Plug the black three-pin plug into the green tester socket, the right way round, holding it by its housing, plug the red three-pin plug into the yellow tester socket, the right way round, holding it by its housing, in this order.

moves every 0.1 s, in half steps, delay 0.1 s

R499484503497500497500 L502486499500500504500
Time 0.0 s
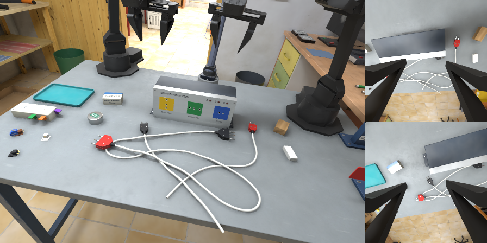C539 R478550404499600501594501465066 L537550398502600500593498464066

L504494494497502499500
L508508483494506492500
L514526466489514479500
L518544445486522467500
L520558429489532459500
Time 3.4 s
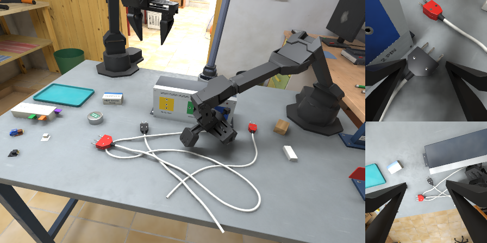C539 R478550404499600501594501465066 L546613374560575529545499411066

L485470459492554523500
L482466458491558525500
L480464458492560527500
L480468463495560528500
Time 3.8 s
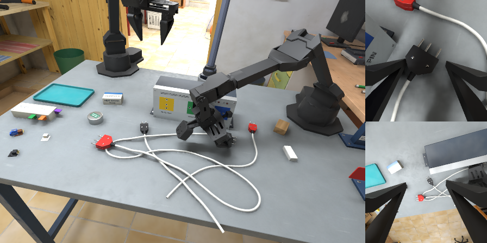C539 R478550404499600501594501465066 L545613369559580510516501401066

L480472467495562530500
L480472469497560529500
L480472474498554527500
L482470479499544524500
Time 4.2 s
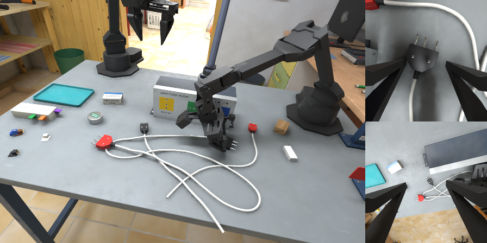C539 R478550404499600501594501465066 L543613364549587492481502402066

L485470485499530518500
L489468489497516514500
hold
hold
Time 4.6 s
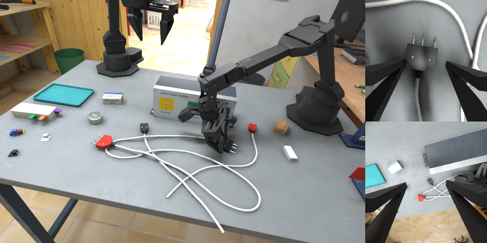C539 R478550404499600501594501465066 L542614362542590487465502406066

L494470496497510508500
L497470497497520508500
L499470498497528508500
L499470498497528508460
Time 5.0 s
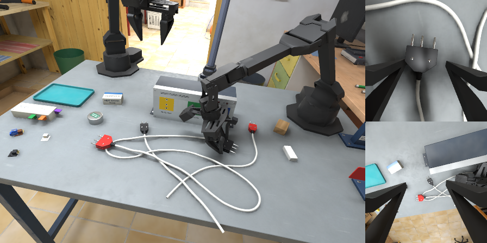C539 R478550404499600501594501465066 L543614362541590484459502409066

L497470499497520508460
L495470498497512508460
L492470497497504508460
L492470497497502508460
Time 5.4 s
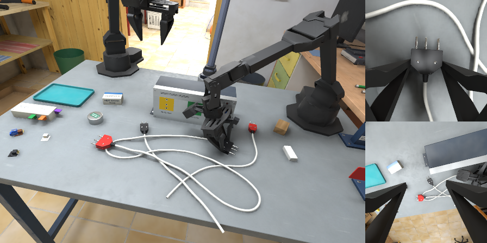C539 R478550404499600501594501465066 L544614362538590481450503413048

L492470497497502508490
L492470497497502508490
L490470498497502508490
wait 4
L488460497497500508500
L484452498498496510500
L481452495497484508500
L473452494495470509500
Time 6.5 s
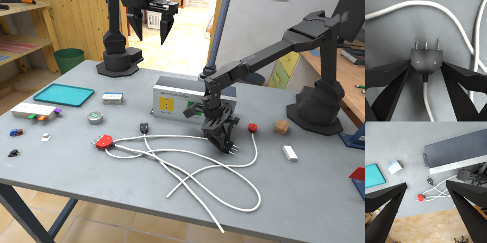C539 R478550404499600501594501465066 L544614362539590481450503413047

L467452494493450509500
L462460497491434508500
L455462502489422511500
L452462505489416511500
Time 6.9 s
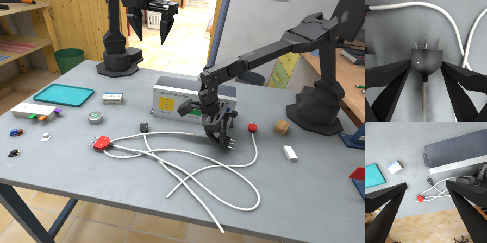C539 R478550404499600501594501465066 L540608362540591487472499404047

L453462507490416513500
L456464510492416512500
L457466512493414514500
L456466514493414514500
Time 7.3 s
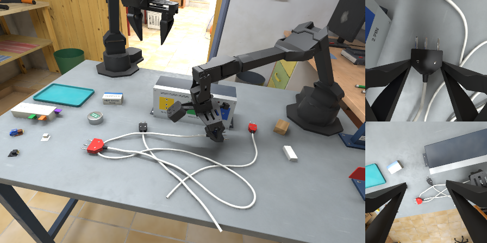C539 R478550404499600501594501465066 L533604364538592501521492403047

L453468518495414513500
L451470519498416512500
L451472523502418510500
L452472525505418511500
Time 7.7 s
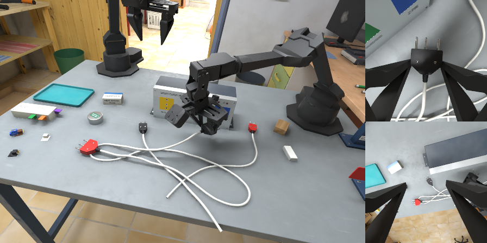C539 R478550404499600501594501465066 L526602367530594515567490426047

L451474528508420509500
L452478531512428508500
L461470532512444508500
L472460531508462509500
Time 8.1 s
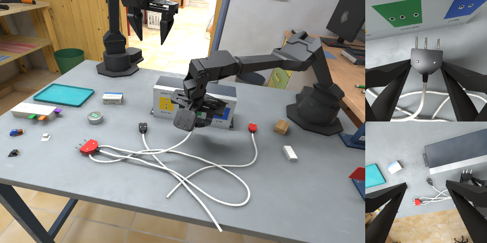C539 R478550404499600501594501465066 L519600372518594529593493464047

L482460525504478509500
L490460517501490508500
hold
hold
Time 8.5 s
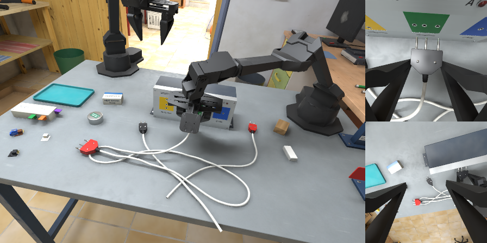C539 R478550404499600501594501465066 L516600376513592536598494481047

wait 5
L493456505
L494454507498498510500
L493454509
L493454514498498510500
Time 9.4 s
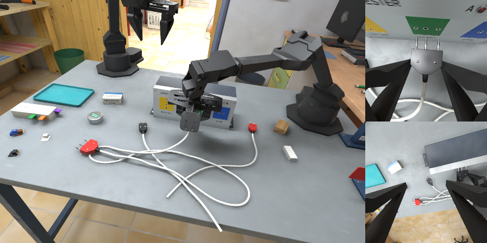C539 R478550404499600501594501465066 L516600377512592536598494481047

L493456514
L493456514499498509500
L492454512
L494454511
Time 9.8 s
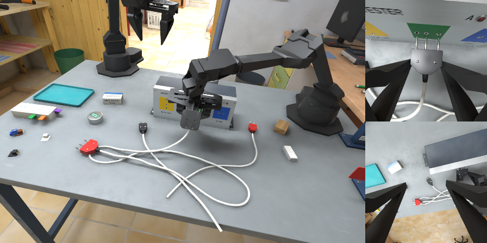C539 R478550404499600501594501465066 L516600378512592537598495482047

L495454513497500508500
L493454518497502508500
L490456528497504508500
L487456540499508507500
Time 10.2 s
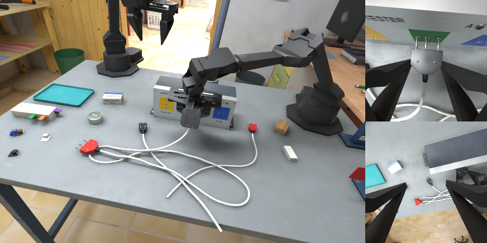C539 R478550404499600501594501465066 L516599380512592537598494482047

L486454558501512508500
L482454575501518508500
L482454586503520507500
L482454595503522507500
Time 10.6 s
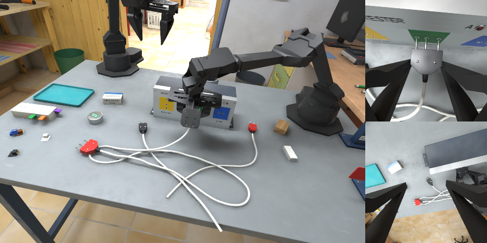C539 R478550404499600501594501465066 L517599380513592537598494482047

L481454588503514507500
L478454590503512507500
L478454592
hold
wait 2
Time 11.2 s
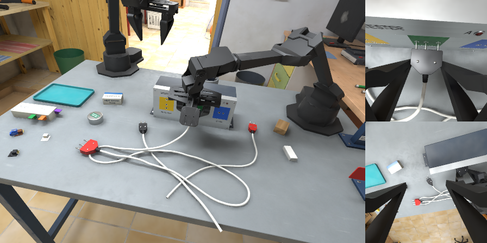C539 R478550404499600501594501465066 L517599381514592537598493480047

L481464573503512507500
L487472560502510506500
L486474565502512506500
L484474579502516504500
L481474613503522503500
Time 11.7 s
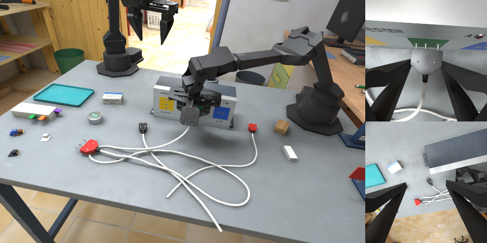C539 R478550404499600501594501465066 L517600382514592538598493480047

L478474653505532502500
L481472695508540499500
L483472729512546497500
L484470728512546497500
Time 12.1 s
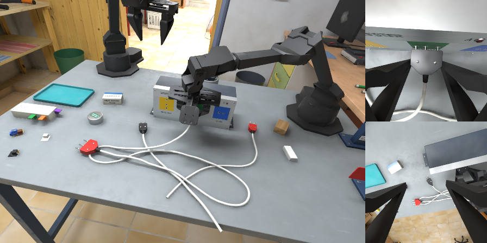C539 R478550404499600501594501465066 L518600383515592537598492480047

L484472718513544499500
L495478498498500505500
L496478500498500505500
hold
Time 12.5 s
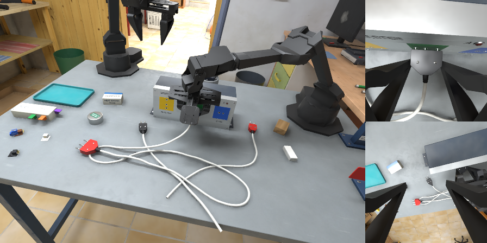C539 R478550404499600501594501465066 L518600384516591537598491480047

hold
hold
L498480536501508502500
L497480575502516499500
L495484615505524496500
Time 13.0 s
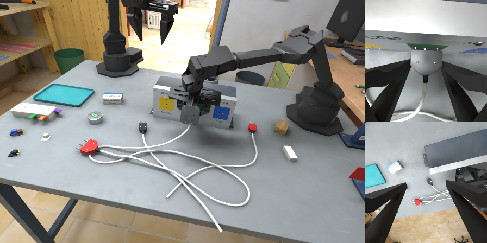C539 R478550404499600501594501465066 L518600384515592537598492480047

L493488653508532492500
L497484691509542490500
L497480721512548488500
L497480717
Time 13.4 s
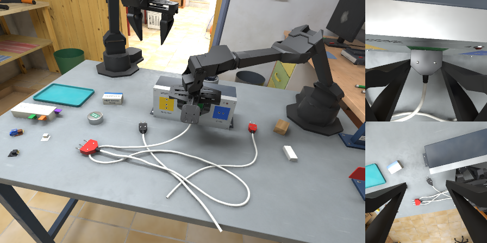C539 R478550404499600501594501465066 L518600385516592536598490481047

L495480702511546491500
L495478498499502507500
hold
L497478497499502507500
hold
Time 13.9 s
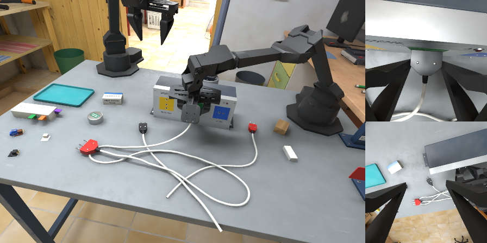C539 R478550404499600501594501465066 L518600385516592537598490482047

L501480497
L503480486497498503500
L507478465496494506500
L509476450496490506500
L508476449
hold
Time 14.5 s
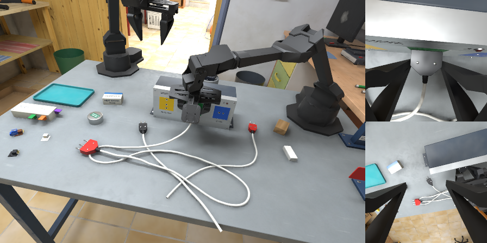C539 R478550404499600501594501465066 L518600385515592537598491482047

hold
R494498492497508497500 L505476472496496506500
R487514479499516498500 L501476491498500505500
R474536459501534497500 L500476496
R461558438502548495500
R448574424501562493500 L500478496500500504500
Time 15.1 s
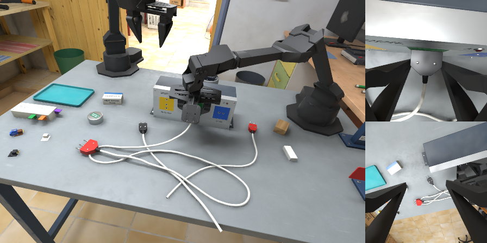C539 R477552402500600502591501458066 L518600385515592537598491482047

R441584417501568493500 L499480494499500503519
R435586415501572493500 L499470487
R433582414499572492500 L498456479
R431576410498572490500 L495444474
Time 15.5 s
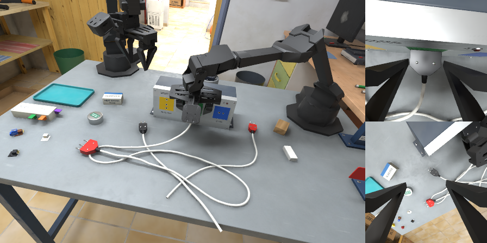C539 R469566390504600503569500428066 L518599385516592537598491482062

R429572406495572489500 L496440471
R429570406495570489500 L495446474
R431568404493570488500 L498454479
R431566404495570489500 L497466488
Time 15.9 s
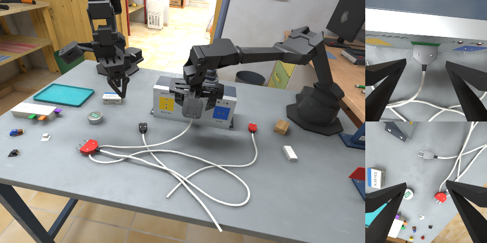C539 R457580376509600501534498406066 L518593381516592537598490482066

R431566404495570489500 L498474494
R431566410497568488500
R435566419497562488500
R446556434498550490500
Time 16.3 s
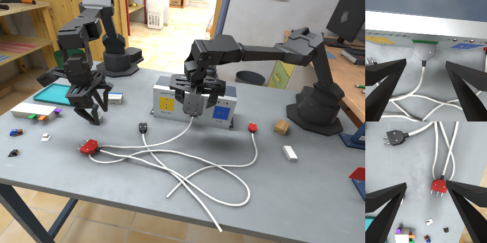C539 R446594361513599497494498400066 L517589380515592536598492482066

R459542450497536493500
R478526468496522495500
R491514484497510497500
R498502490
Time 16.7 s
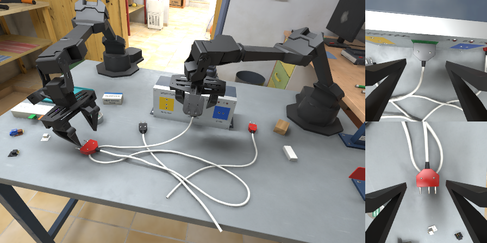C539 R438605354516599495470500405066 L517589380514592536598492482066

hold
hold
hold
R502496495
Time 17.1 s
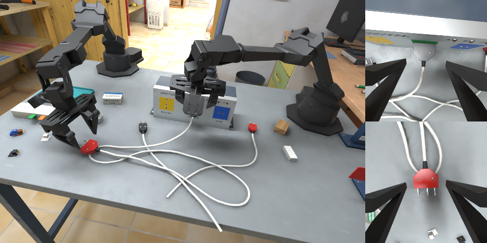C539 R438607353516599495469501405066 L517589380514592536598492482066

R502506495498500496500
R505518496
R506526498
R503522497
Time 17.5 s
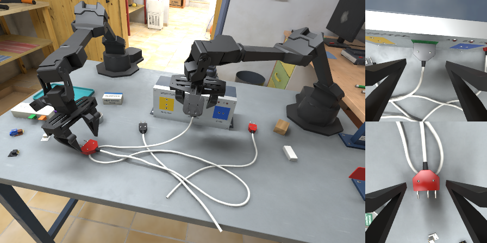C539 R438610353518598496469501405066 L517589380514592536598492482066

R501518497
hold
hold
hold
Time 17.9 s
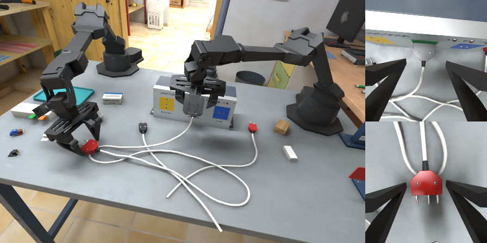C539 R438614353518598496468502405066 L517589380514592536598492482066

hold
R502490495497500499460
R502490495497500499460
R502490495497500499460
R502486495497500499460
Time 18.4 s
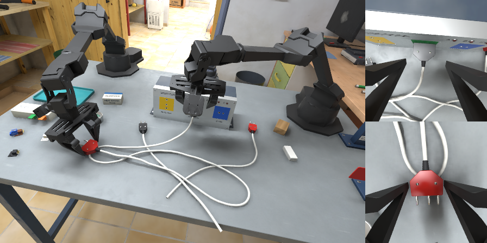C539 R438614354518598496468502405055 L517589380515592536598492482066

R502486495497500499490
R502486495497500499490
R502486495496500500490
hold
hold
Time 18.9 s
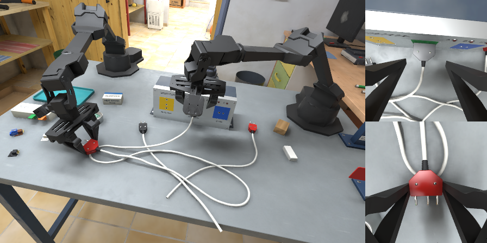C539 R438614354518598496468502405047 L517590380515592536598492482066

R502484495497500499500
R503484497497500499500
hold
hold
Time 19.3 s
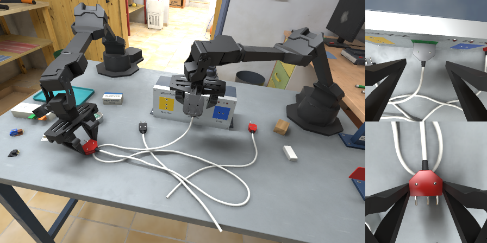C539 R438615353518598496468502405047 L517590380515592536598492482066

R507458491493500499500 L496474491497504512462
R506432484487498499500 L490458482492508523500
R512406477477492503500 L479442461486514543500
R518380466467486505500 L466424441480520561500
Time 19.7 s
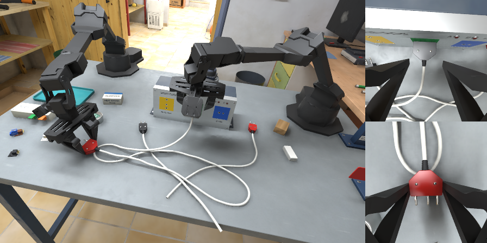C539 R438614354518598496468502405047 L517590379512593535598495479051

R528356460456474510500 L453416425475526574500
R538348456449462513500 L445416417472528577500
R545348457444450515500 L435408415470530582500
R548354464442442516500 L432402416468530583500
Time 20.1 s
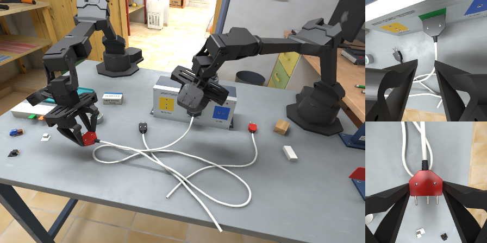C539 R441600349514597481484483403047 L509584367483595525589526462028

R549368472444436517500 L431398419465528580500
R546380480448430520500 L437402423467524575500
R545394487450428521500 L445428438473518559500
R545406494453426522500 L456454453481512543500
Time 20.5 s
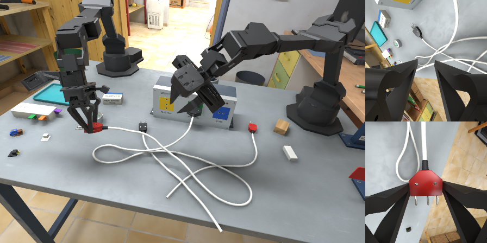C539 R448587345515591462524460412047 L498576354450585516565549441028

R545416498456426523500 L467470475489506526500
R545426503458426524500 L475484493
R544434505459428526500
R542440506460428528500
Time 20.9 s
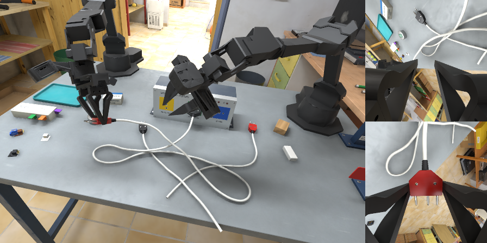C539 R455582344521586453564452441047 L494575350440579513556553437028

R544446507460428528500
R545450509461428530500
R546454511459430531500
R547454513459430531500
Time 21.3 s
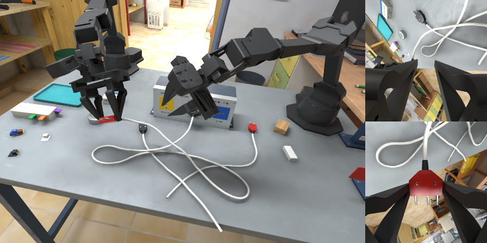C539 R461581346527582449590460483047 L494575350440579513556553437028

R549456512457432531500
R551458513458432533500
R554460514456434534500
R558458514454434535500
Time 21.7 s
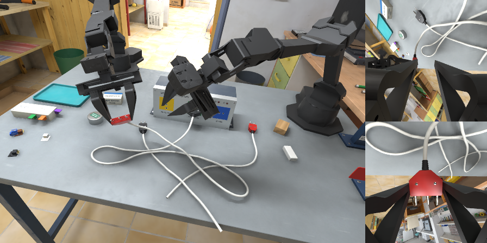C539 R468583348532578446594480527047 L494575350440579513556553436028

R565456514452436536500
R569452514452436536500
R573448512453440533500
R571442513454446530500
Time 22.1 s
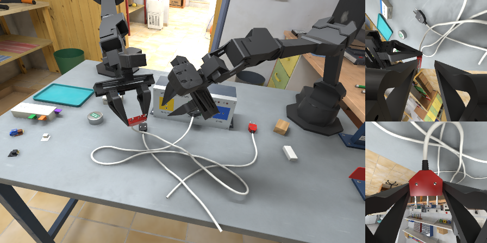C539 R478584350537574443577510563047 L494575350440579513556553436028

R559440512460458524500
R545440509468468516500
R528444503475480508500
R513446501482490503500
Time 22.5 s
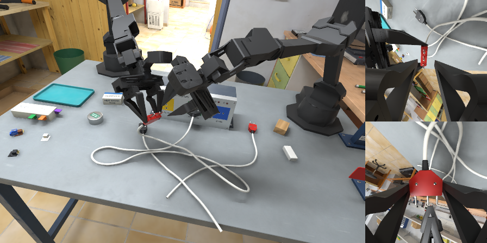C539 R487583352541570441556532576047 L494575350440579513556553436028

hold
hold
hold
L488480503
L483486505500502504500
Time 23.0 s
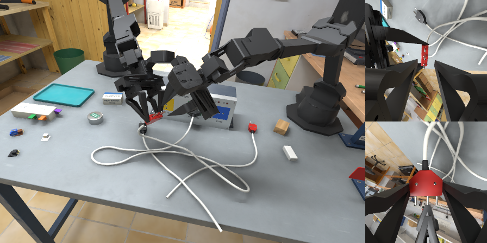C539 R487582352541569440554535577047 L494575350440579513556553436028

L475492507502502504500
L469500509503502503500
L467502510
L467504510
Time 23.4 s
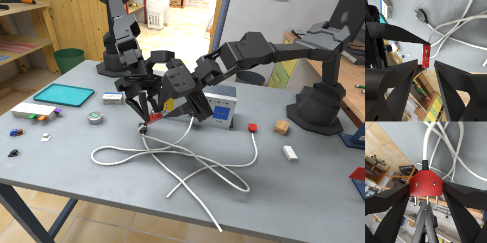C539 R487582352541569440554535577047 L490578350441579515556554437028

L471502508498502505500
L475502507
L480494504
L484490503
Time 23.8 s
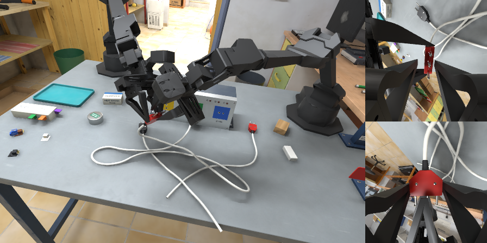C539 R487582352541569440554535577047 L487582352441579516556554437028

hold
hold
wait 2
L499464498496500506500
L500448496493498509500
